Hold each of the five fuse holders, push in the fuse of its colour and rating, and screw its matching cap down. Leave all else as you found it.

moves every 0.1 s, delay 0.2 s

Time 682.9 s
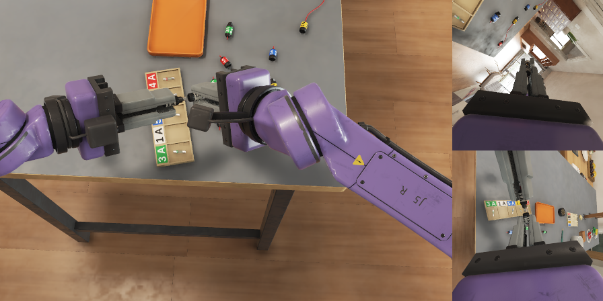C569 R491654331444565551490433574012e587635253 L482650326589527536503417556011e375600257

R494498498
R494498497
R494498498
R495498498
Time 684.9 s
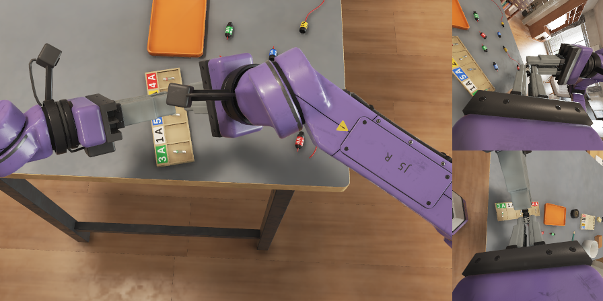C569 R488653329448577536482449584012e582630260 L481651326589528536545433441011e369606259

R499500500489496496500 L500500501570522528500
R499500499489496496500 L500500501570522528500
R499500499489497496500 L500500500570522528500
R499500499490497495500 L501500500570522528500
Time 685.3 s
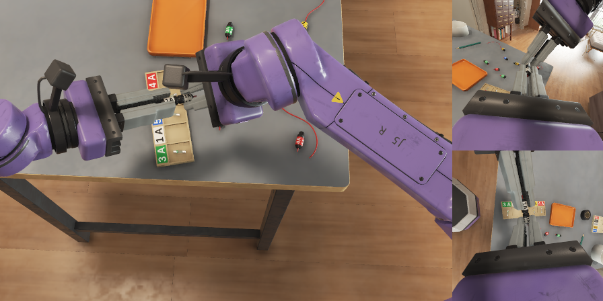C569 R488653329450583524476460589012e579628264 L481651326589528536535509407011e367610260

R499500499489497495500 L501499501570522528500
R499500499489497495500 L501499501570522528500
R499500499489497496500 L501499501570522528500
R499500499489497496500 L501500500570522528500
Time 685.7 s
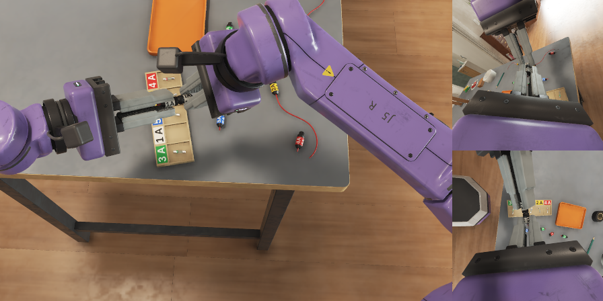C569 R488653329454588513471472592012e575625267 L481651326589527536501579438011e365614261

R499500499489497496500 L501499500570522528500
R499500499489496496500 L501499500570521528500
R499500499490496496500 L501499500570521528500
R499500499490497496500 L501500500570521528500
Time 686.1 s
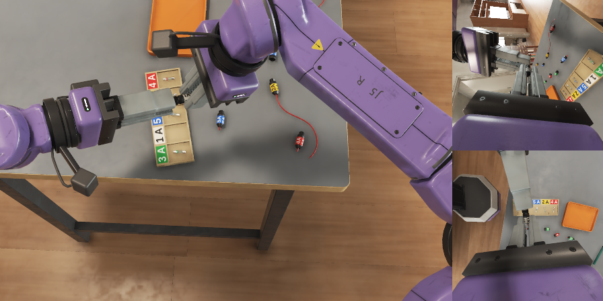C569 R488653329458591502468483593012e570623271 L481650326589527536470595503011e364617262

R499501499489497496500 L501500500569522528500
R499501499489497496500 L501500499569522528500
R499501499489497495500 L501500500570522528500
R499500499489497495500 L501499499570522528500
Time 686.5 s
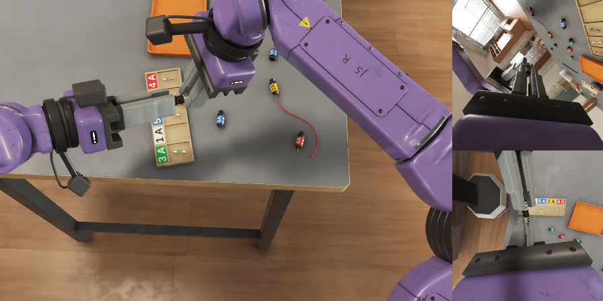C569 R488653329462592489463497593012e565620274 L481650326589527536455543578011e363620262

R500500499489497495500 L501499499570522528500
R499500499489496496500 L501500499570521528500
R500501500489496496500 L501500500570521528500
R499501500490497496500 L500500500570522528500
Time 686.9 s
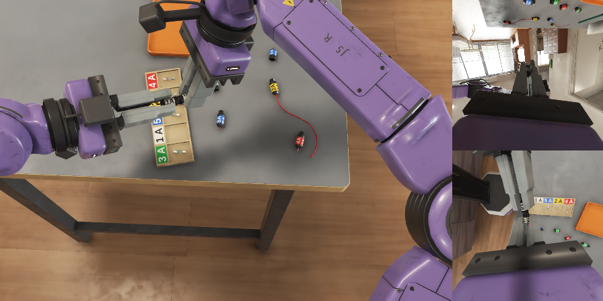C569 R488653328468592476460510591012e559618278 L481650326589528536475463590011e361624263

R500500500490497495500 L500500500570522528500
R499500499490497495500 L500500500570522528500
R500501499489497495500 L500500500570522527500
R500501499489497496500 L500500500570522527500
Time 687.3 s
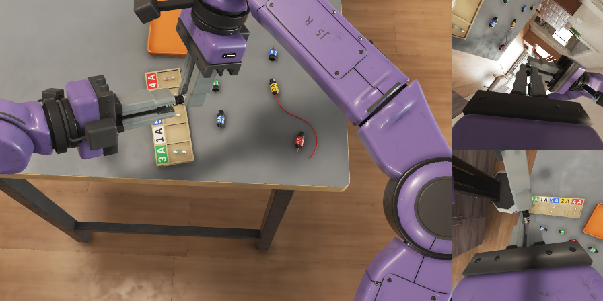C569 R488653328473589464457522588012e552617280 L482650326589528536513409539011e360630264

R500501499489497496500 L500500500570522527500
R500500500490497495500 L500500500570522527500
R500500499490496495500 L500500501570522528500e501525501
R500500500490497495500 L500500501567520526500
